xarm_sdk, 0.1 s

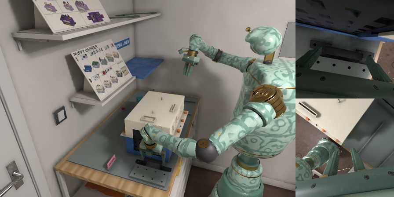R 443 -182 1278, 16 19 -97, 77 -64 0, 31. L 507 295 952, 0 -25 -97, -100 -1 1, 110. Base. Camera 223 1074 1728, 33 -83 -45, -93 -36 -1
right.set_servo_cartesian([443.5, -181.9, 1277.6, 179.9, -14.5, 50.2])
right.set_gripper_position(236)
left.set_servo_cartesian([506.6, 294.7, 951.8, 179.6, -14.6, -89.6])
left.set_gripper_position(850)
base.move(0.0, 0.0, 0.0)

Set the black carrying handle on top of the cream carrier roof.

right.set_servo_cartesian([443.6, -181.8, 1277.5, 179.9, -14.5, 50.2])
left.set_servo_cartesian([507.3, 295.1, 931.9, 180.1, -14.3, -89.7])
base.move(0.0, -0.1, 0.0)
